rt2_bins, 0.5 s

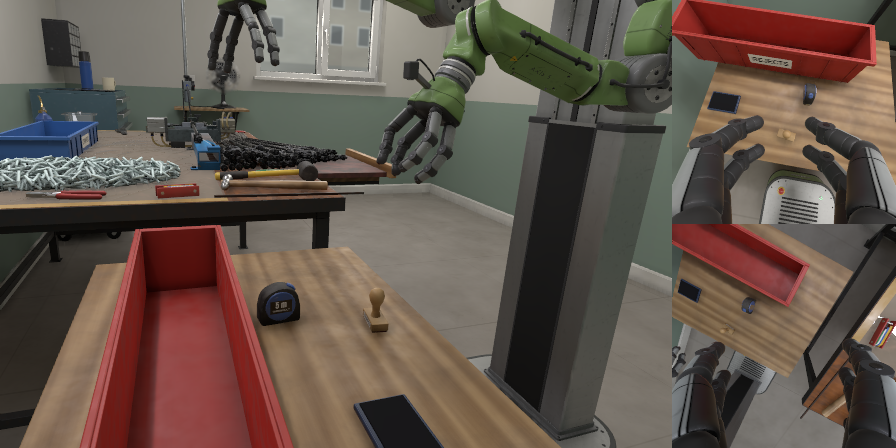R 659 -113 1091, 3 12 -99, 49 -87 -9, 126, tips 18 -74 147, 18 74 147, -18 74 147, -18 -74 147. L 447 173 936, 53 8 -84, 15 -99 0, 45, tips 18 31 147, 18 -31 147, -18 -31 147, -18 31 147. Camera 786 819 1047, -32 -90 -28, -94 32 4

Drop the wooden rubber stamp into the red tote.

0 128 128 128 128 128 128 0 128 128 128 128 128 128 128 128 128 128 128 128 123 121 119 132 110 119 163 128 128 128 128 128 128 128 128 128 128 128 128
